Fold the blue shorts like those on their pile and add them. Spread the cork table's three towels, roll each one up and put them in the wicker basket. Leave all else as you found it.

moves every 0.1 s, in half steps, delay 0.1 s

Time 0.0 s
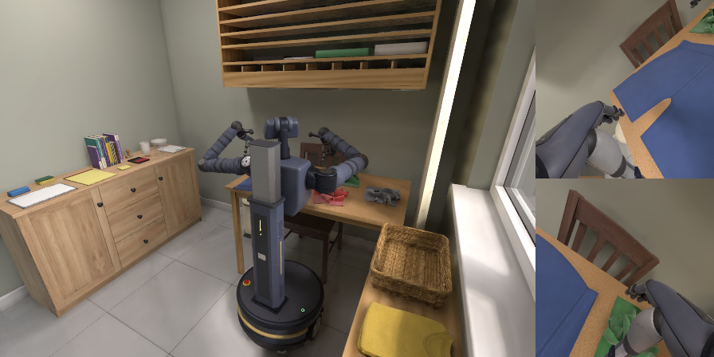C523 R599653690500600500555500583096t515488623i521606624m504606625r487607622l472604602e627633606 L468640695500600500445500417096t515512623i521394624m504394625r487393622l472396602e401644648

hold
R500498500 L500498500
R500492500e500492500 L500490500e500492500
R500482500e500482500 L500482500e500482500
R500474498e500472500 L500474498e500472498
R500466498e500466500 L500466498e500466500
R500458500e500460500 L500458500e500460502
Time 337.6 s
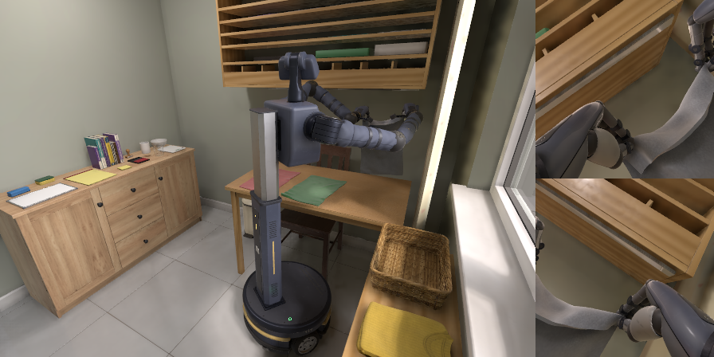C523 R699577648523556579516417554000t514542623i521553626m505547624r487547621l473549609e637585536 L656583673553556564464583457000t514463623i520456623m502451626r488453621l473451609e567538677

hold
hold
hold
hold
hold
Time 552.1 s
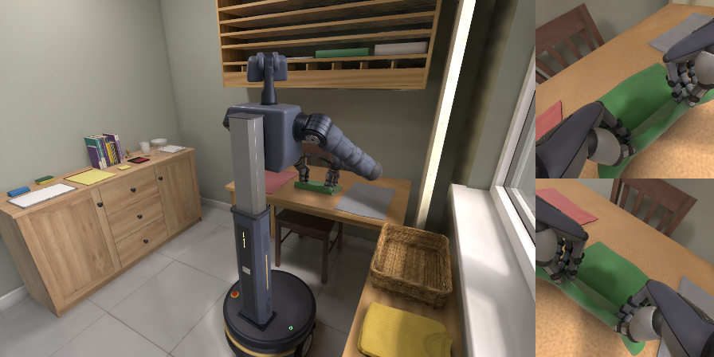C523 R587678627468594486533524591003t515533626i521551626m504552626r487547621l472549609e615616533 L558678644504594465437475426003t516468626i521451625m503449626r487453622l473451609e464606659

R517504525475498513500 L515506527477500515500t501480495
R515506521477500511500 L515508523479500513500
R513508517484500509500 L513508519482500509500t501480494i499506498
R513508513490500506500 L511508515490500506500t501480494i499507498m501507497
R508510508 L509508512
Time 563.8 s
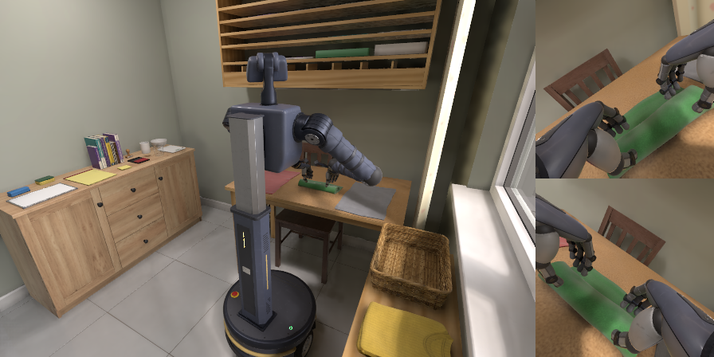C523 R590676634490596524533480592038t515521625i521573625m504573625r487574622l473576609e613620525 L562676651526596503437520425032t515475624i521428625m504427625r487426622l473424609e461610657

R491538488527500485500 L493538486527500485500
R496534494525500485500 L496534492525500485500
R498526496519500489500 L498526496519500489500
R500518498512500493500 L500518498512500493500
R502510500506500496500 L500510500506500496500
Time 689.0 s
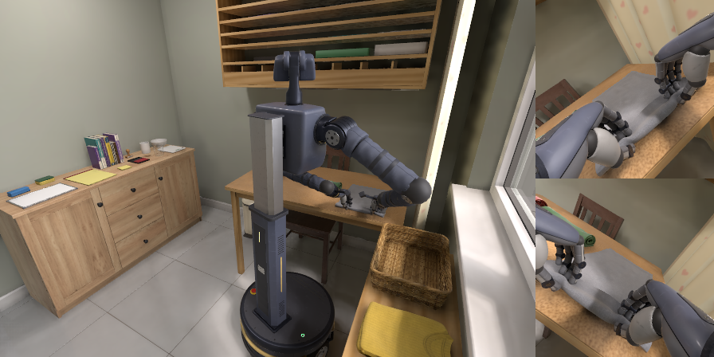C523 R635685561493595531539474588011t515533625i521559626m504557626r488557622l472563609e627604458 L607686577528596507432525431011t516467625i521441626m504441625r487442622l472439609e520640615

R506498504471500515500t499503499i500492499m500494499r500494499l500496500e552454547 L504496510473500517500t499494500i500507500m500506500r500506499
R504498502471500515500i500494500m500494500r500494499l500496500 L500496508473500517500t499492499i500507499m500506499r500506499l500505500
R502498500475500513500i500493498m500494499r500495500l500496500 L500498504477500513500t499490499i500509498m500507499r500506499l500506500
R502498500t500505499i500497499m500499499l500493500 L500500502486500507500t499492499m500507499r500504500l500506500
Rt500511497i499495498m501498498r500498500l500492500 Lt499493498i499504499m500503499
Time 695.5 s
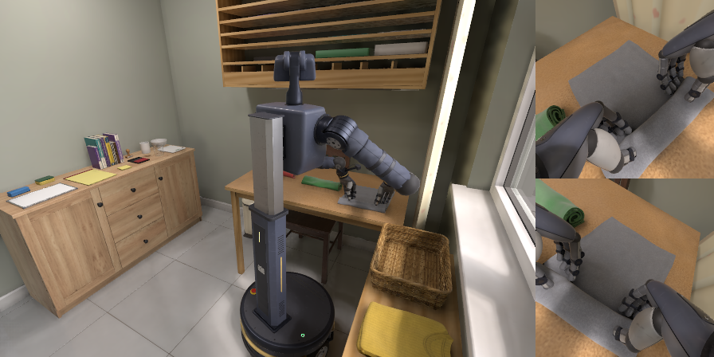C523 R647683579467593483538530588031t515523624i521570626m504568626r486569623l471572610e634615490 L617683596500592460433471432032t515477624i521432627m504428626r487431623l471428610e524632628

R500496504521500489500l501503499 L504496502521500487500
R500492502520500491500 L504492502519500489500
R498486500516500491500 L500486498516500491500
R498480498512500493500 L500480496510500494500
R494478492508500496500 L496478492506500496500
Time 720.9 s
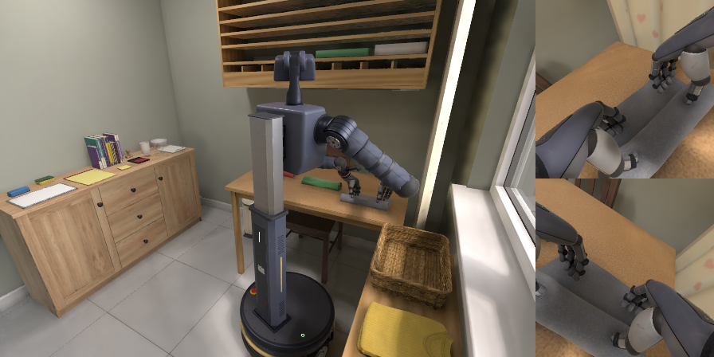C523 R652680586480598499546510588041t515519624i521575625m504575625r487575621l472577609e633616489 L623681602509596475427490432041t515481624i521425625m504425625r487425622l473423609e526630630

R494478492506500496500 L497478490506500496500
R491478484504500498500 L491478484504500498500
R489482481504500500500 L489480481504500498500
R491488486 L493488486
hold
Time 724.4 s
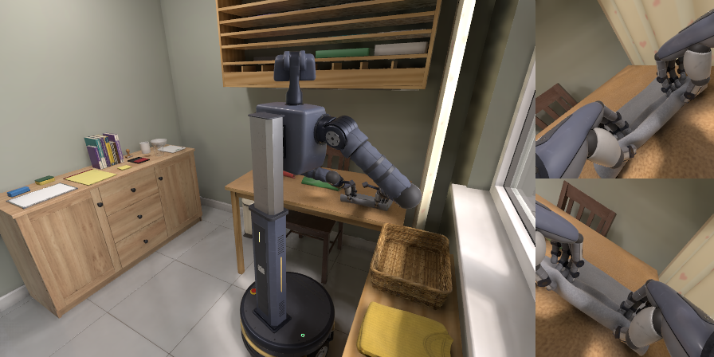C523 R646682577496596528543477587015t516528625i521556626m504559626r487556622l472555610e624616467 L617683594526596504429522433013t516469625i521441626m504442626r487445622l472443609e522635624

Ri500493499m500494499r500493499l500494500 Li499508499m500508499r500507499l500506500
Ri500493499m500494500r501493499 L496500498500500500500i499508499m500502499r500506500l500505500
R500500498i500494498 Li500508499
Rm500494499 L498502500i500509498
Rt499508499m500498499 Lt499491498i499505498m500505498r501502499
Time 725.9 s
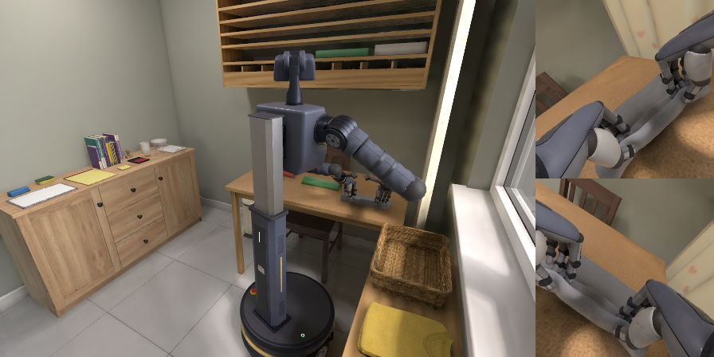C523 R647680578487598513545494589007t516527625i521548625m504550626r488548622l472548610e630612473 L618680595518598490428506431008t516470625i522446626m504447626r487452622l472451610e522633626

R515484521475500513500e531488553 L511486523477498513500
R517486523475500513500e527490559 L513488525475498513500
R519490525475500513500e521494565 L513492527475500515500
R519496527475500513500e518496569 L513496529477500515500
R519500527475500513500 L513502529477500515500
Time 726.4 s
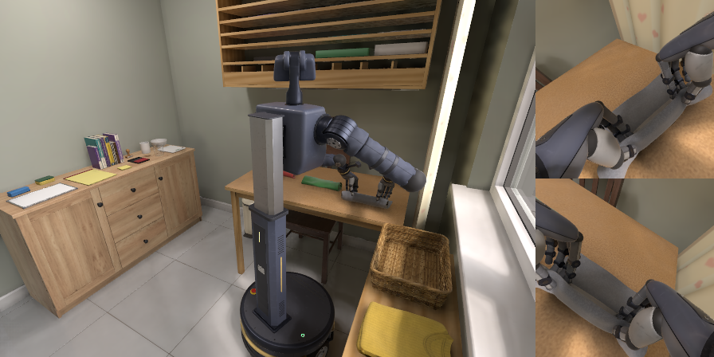C523 R650677583474596491544520588007t516527625i521548625m504550626r488548621l472548610e637610487 L621677600505594468429481432008t516470625i522446626m504447626r488452622l472451610e526629631

R519502527475500513500 L515504529475500515500
R517504525475500513500 L515506527475500515500
R517506525477500513500 L513508525477500515500
R515508523480500509500 L511510523483500511500
R513510517486500507500 L509512520488500507500
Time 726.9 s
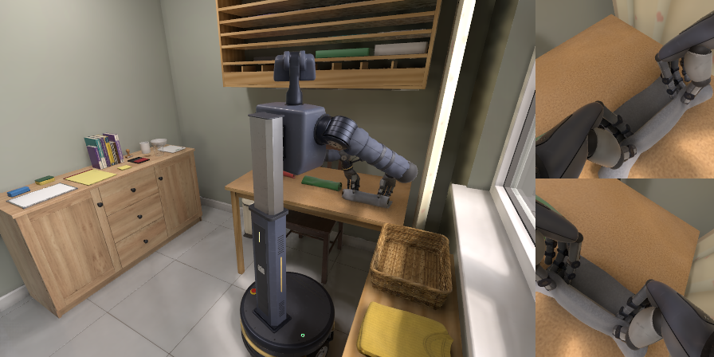C523 R654678590462588470540545580006t516527625i521547625m504549625r488547621l472548610e640609508 L625678606493585447433457439008t516470625i522447626m504447626r488452622l472451610e531625632

R511512511 L505512514494500504500
R508510508 L504512510
R504508504 L502510508
R502504502 Le500496506
hold
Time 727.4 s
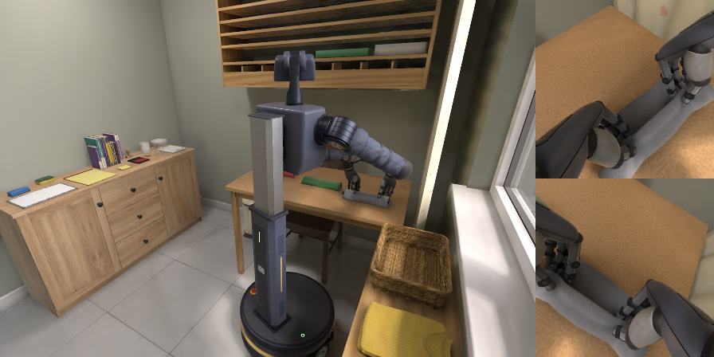C523 R656680592460585466539549578006t516527625i521547625m504549625r488547621l472548610e639609516 L627680609491582444434453441008t516470625i522447626m504447626r488452622l472451610e534624632

hold
R504502502506498496500l500501500 L500504504508500498500i498509497
R504504506514498491500t500512497i500500499m500503500r499505501l499505500 L502504506514500493500t499489497i499503499m500500499r499495500l499495501
R504504506519500489500t500501499i501514502m500511500r499513501l498517501 L502504506519500489500t499501499i499490500m500489500r499487501l498487501
R504502506523500487500t499493499i500524501m500521500r500522501l500525500 L502504506523500487500t499510499i500483500m500480500r499479500l500476500
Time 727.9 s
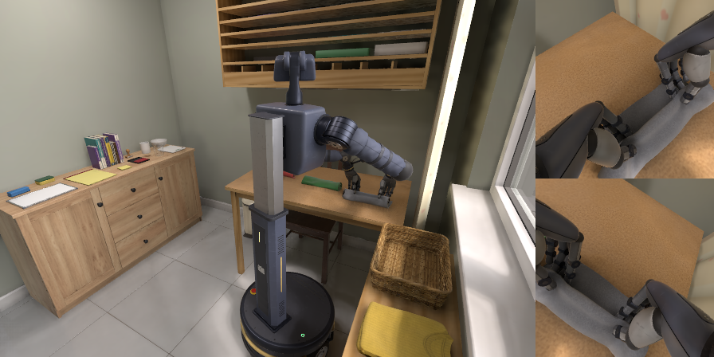C523 R656681593464589471540542581008t516527625i521549625m504552626r487550622l471551610e639610515 L628681610495586449433459438009t516469625i522445627m504445626r487449622l472448610e534624632

R504502506525500485500t499491499i500521500r500524501l501519500 L504504506525500487500t499512499i499482498m500485499r500479499
R502500506525500487500t499491500i500516499m500513500r501514499 L506502506523500487500t499511500i500486499m500489499r501486499
R500498506523500489500t500496500i500507499m500506500r500506499l501505499 L504500502521500487500t499505500i500494499l501494499
R500496504521500489500i500502499 L502496500521500487500t500501500i500499500
R500492502519500489500 L502490500519500489500r500499500
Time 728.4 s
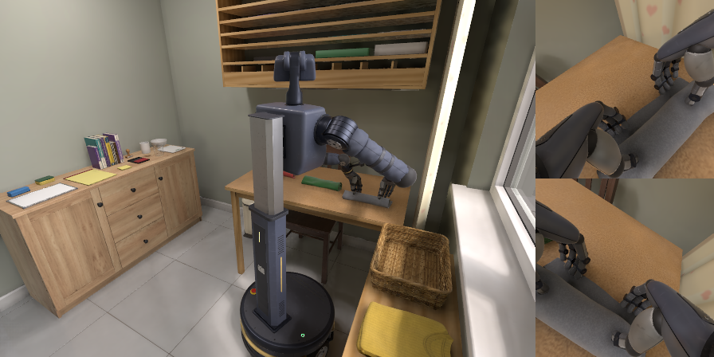C523 R658681596475597492544519588040t515519624i521575625m504574626r488574622l472575610e638613504 L629682612506595469429482432042t515482624i521425625m504426625r487426622l472425610e531626632

R498486500518500491500t500501500 L502484500516500491500
R498480496512500493500 L500482496510500494500
R496478492506500496500 L496480490506500496500
R491478486504500498500e505488474 L491478484504500498500
R487482481504500500500e504488470 L489480481504500498500
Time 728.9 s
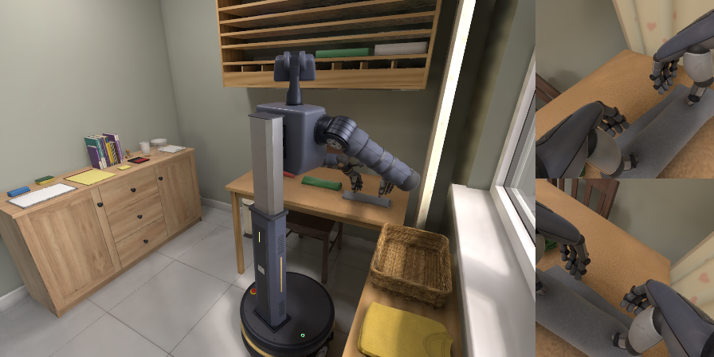C523 R657676595482598503545505589040t515519624i521574625m504574626r487575622l472576609e637613496 L629677611512597480428495431041t515481624i521426625m504425625r487425622l472423609e529627632

R491490486 L493488484
hold
R500500500500500500500
hold
R498498498502500498500i500501500r500499500l500499500 L498500498502500500500r500502500l500501500e502494504
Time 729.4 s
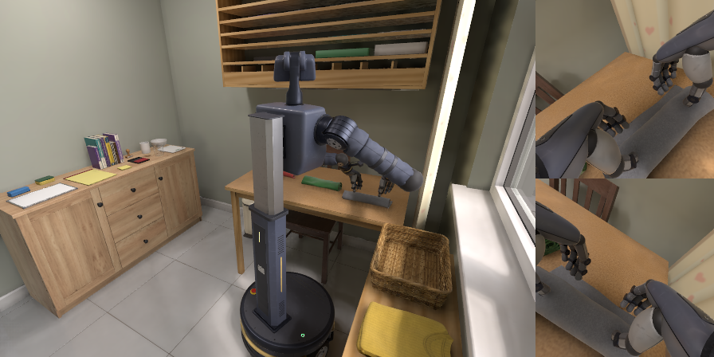C523 R656675593482598505545504589040t515519624i521574625m504574626r487575622l472576609e637611492 L628675609513597481428496431041t515481624i521426625m504425625r487425622l472423609e528627632

R489496485512500493500t500505499i500499500m500498499 L489496483512500493500t500495500i500502500m500501500
R482496467521500487500t500501500m500499499 L480496469521500489500t500498500m500502500r500501500
R478500459527500485500t500503500m500499500 L476500461527500485500t500496500m500501500
R478508463529500485500t500506499i500497500m500498500 L478506463529500483500t500501500m500501500
R483522473529500485500t501510499i500495500m500497500 L483522471529500483500
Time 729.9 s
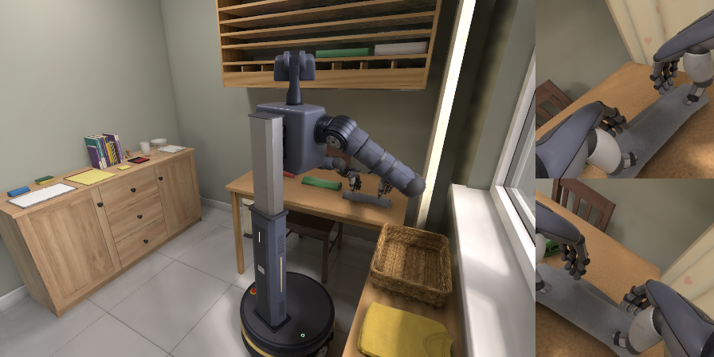C523 R653674587492598521544485588036t515522624i521573625m504573625r487574622l472576609e634612480 L624675603522598497429514431036t515477624i521427625m504427625r487427622l472424609e526630630

R485534481529500485500t500497500i500500501m500501500 L487536479529500485500
R489538489527500485500t500494501i500502500 L491540486527500485500e495516476
R494536492525500485500 L496534492525500485500
R500528498519500489500i500501500 L498526498519500489500
R500520500512500493500 L498518500512500493500
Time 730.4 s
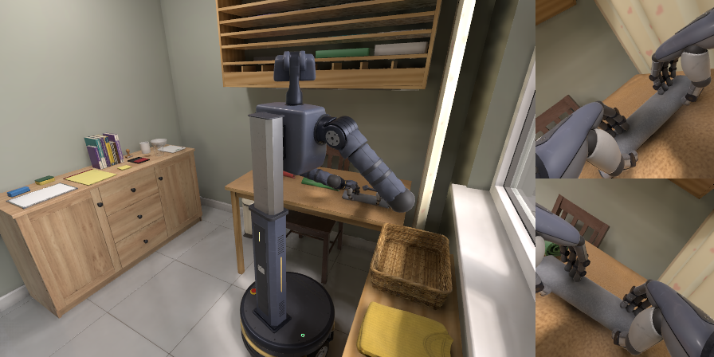C523 R650682584505589545540457581036t515522624i521573625m504573625r487574622l472576609e620622470 L622683600536591521433541439037t515479624i521427625m504427625r487427622l472424609e524635623

R500510500506500496500 L500510502506500496500
Rr500499500
Rm500499500
hold
Rr500499499
hold
R500502502504500498500t500504500i500494500m500495500r500494500l500495500 L500500504504500500500t500496500i500505500m500505500r500505500l500505500
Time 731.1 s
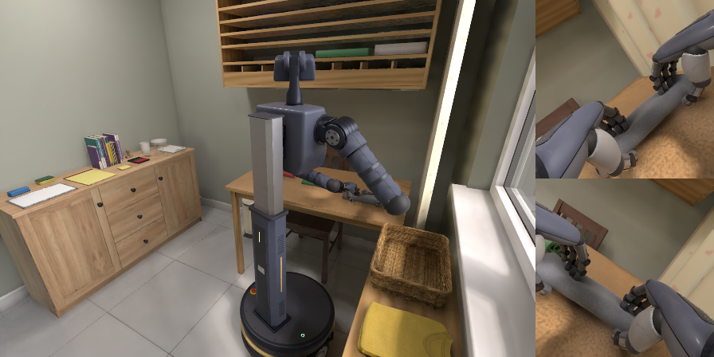C523 R651684584508587548539453579037t515521624i521573626m504573625r487574621l472576609e617625470 L622684600538589525434545440037t515479624i521427625m504427625r487427622l472424609e524636621

R502502506512500493500r500496500 L500502506512500493500
R504502506514502493500t500504500i500494500m500495500r500495500l500495500 L502502508514500493500t500496500i500505500m500505500r500505500l500505500
R504500504t500504500i500494500m500495500r500495500l500495500 L500500506t500497500i500505500m500505500r500505500l500505500
R504498504i500494500m500495500l500495500 L500498506t500497500i500505500m500505500r500505500l500505500
R504498506t499504500i500493499m500495500r500495500l501495500 L500498508t500497500i500506500m500505500r500505500l500505500
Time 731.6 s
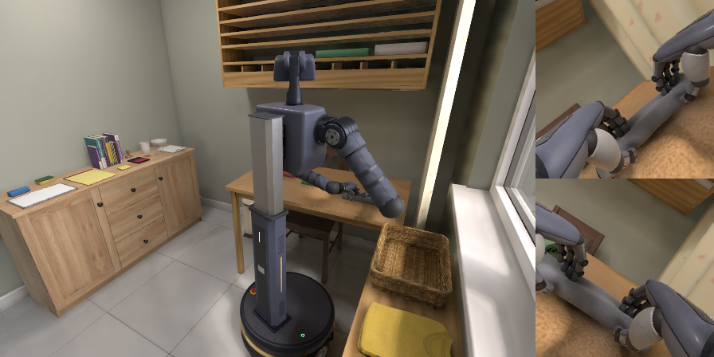C523 R651684585511583554537446575025t516526624i521566626m504566625r487568622l472568609e613628471 L623684601541586531435552444026t515474624i521432626m504434625r487434622l472432609e524636620

R504496506494500504500t499504500i500493499m500495500r500495500l501495500 L502498508494500502500t500496500i500506500m500505500r500505500l500505500
R504494508482500509500t500504500i500494500m500495500r500495500l500495500 L503496510482500509500t500496500i500506500m500505500r500505500l500506500
R506494508475500513500t500505500i500495500m500495500r500494500l500495500 L503492512475500515500t500496500i500507499m500505500r500505500l500506500
R506494510473500515500t500506500i500493500m500495500r500494500l500495500 L503494512473500517500t499496500i500508499m500506500r500506500l500506500e501486524
R506494508471500517500t500507499i500492499m500494499r500494500l500495500 L503494510473500515500t499495500i499507500m500506500r500506500l501506500e505486524
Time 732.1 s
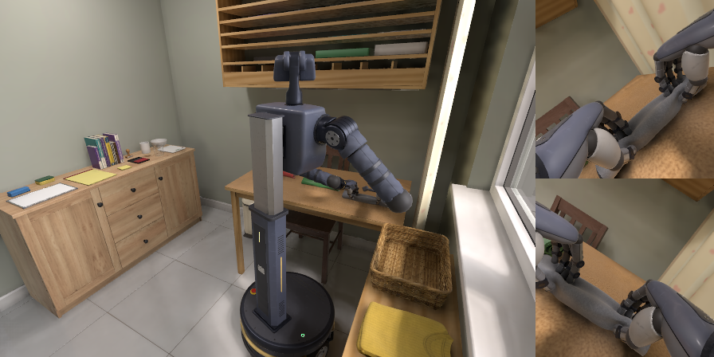C523 R652682587505590543541459582015t515529625i521559626m504560626r487561622l472560609e620624473 L623683603535592519432539438015t516470625i522440626m504440626r487441622l472440609e523635623

R506496504471500517500t500508499i500492499m500494499r500493499l500495500 L502496508471500515500t499494500i499506500m500506500r500506500l501506500
R504498502471500515500t500503499i499491498m500494499r500493499l500495500e552454531 L502498506471500517500t500493499i499508499m500507499r500506499l500506500
R504498502471500515500i499496499m500494500r500493499l500495500 L502498504471500517500t500492499i500509498m500508498r500507499l500506500
R504498500477500513500m500494500r500494500l500495500 L500500504479500513500t500496499i500509498m500508498r500506499
Rm500493499r500494500l500496500 L498500502490500506500t500493498i500505498m500504498
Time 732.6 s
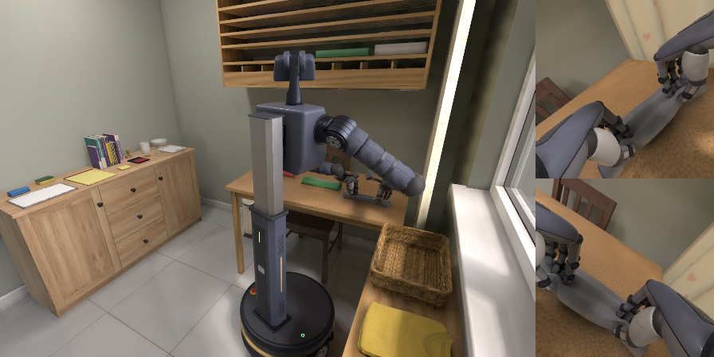C523 R653681588491598519545487589011t515528625i521554627m504554627r487552622l472552609e634612481 L624682604521598495428512431008t516469626i521446627m504446627r487450622l472450610e524631628

R500502496496500502500t500506499i500496499m500497499 Lt500487497i499507498m501504498
Rt500511498i500493498m500497498 Lt500481495i499508497m501505497
Rt500516496i499491497m500495497 Lt500480495i499508497
Rt500518495i499490496r501498499
hold
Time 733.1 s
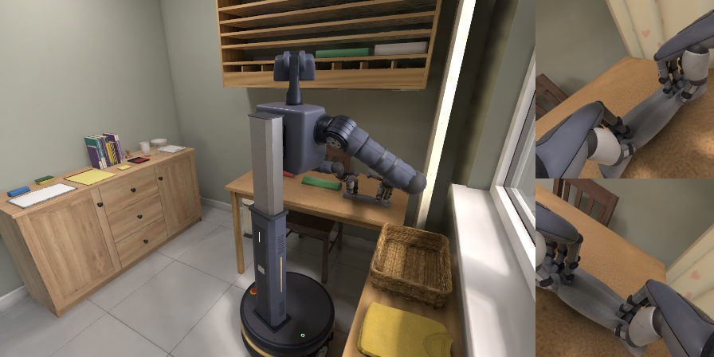C523 R652681587489598516545490589008t516530625i521553626m504553627r487549623l472549609e636611483 L623681604520598492428509431006t516467626i521447626m504447626r487452622l473451609e525631629

Rm501494497 Li499511496m500506497
hold
R504498502492500504500 L500498504494498504500
R506490508484500509500 L503490512485498511500
R511486513481500511500 L507486518481500513500
R513484517479500511500 L509484520479500513500
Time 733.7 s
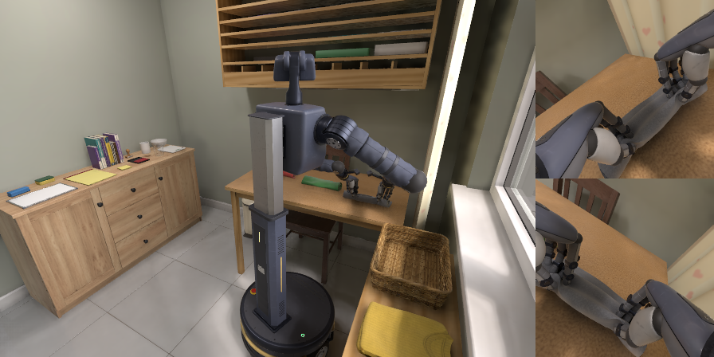C523 R653680588486598511545497589007t516530625i522552626m504553626r487549623l472549609e637609485 L624680604516598487428503430005t516467626i522447626m504447626r487452622l473451609e525630630

R513484521477500513500 L511486521479500513500
R515486523477500513500 L511488525479500513500
R515488525479500511500 L513490529479500513500
R517492529479500511500 L515494529479500513500
R517498529479500511500 L515498529479500513500e523476513
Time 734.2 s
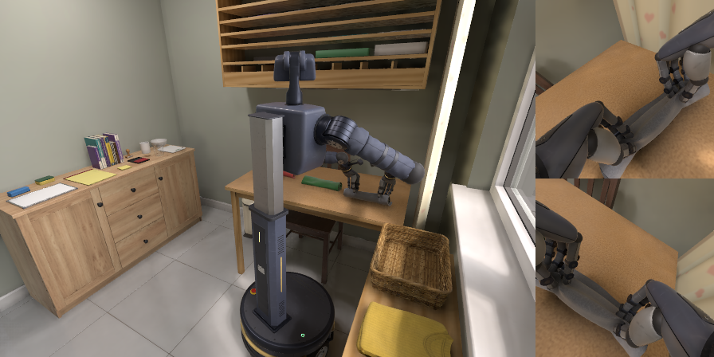C523 R656677593475596491544520588007t516530625i522552626m504553626r488548622l472549609e641606499 L627677610505595468429481432004t517467626i522447626m504448626r487452621l473451609e529625634

R517500529479500511500 L516502531479500513500
R517504527477500511500 L516504531479500513500
R517506527479500511500 L513508527479500513500
R515508523482500509500 L511512525483500511500
R513510519486500507500 L511512521488500507500
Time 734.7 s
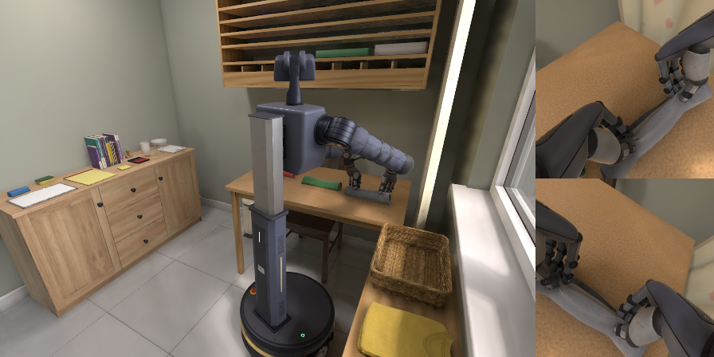C523 R660677600464589472540542581007t516531625i522552626m504552626r488548622l472549609e640604521 L631677616494586449433459438004t517466626i522447626m504448626r487452621l473451609e536620635

R509512516492500504500 L507512518492500504500
R507512512 L505512514
R504510506 L502510508
L500506504
hold
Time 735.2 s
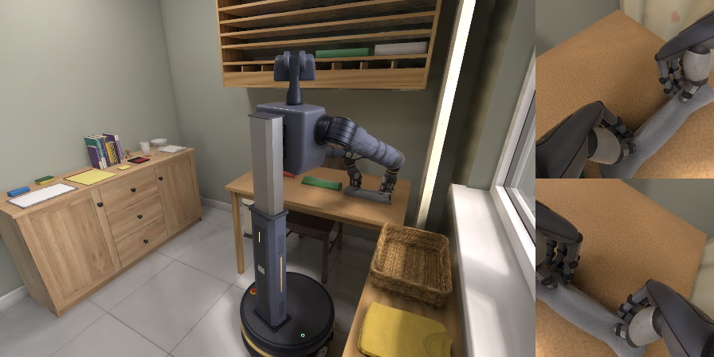C523 R662680603460585466538549578006t516531625i522552626m504552626r488548622l472549609e636604533 L633680620491582443434452442004t517466626i522447626m504448626r487452621l473451609e540618633

hold
R502502504508500496500i499492497m500495498 L502504504508500496500i499510497l500499500
R504504508514500491500t500508497i499500499m500503499r499507501l498506501 L504506508516500493500t499492497i499502499m500497500r500493501l498493501
R504504506519500489500t499496499i500513501m500511500r499520502l498517501 L504504506521500489500t498506499i499488500m500489500r499483501l498484501
R504504506523500487500t499489500i499515500m500523501r499520500l500524500 L504502506523500487500t498514499i499484500m500479500r499477501l499478500
